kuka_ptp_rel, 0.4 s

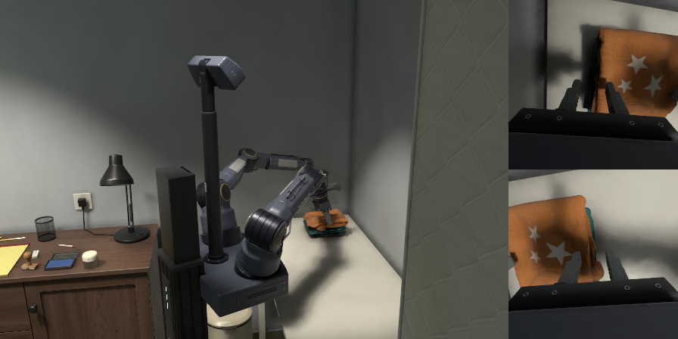R joints -32 88 16 34 -51 64 78, 619 180 858, 32 -4 -95, -38 -92 -9, 40. L joints 34 69 48 47 -55 63 -21, 687 342 857, 25 -19 -95, -38 -92 9, 40. Torso joints 533. Base. Camera -636 -1397 1702, 46 84 -29, 87 -49 -3

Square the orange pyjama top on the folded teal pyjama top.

R: PTP_REL {A1 -0.55, A2 -3.70, A3 0.48, A4 1.93, A5 0.09, A6 1.50, A7 -4.46}
R: GRIP(47.6)
L: PTP_REL {A1 -1.01, A2 -3.42, A3 1.50, A4 0.91, A5 -1.30, A6 3.52, A7 1.99}
L: GRIP(47.9)
SET_torso({t1 -1.0})
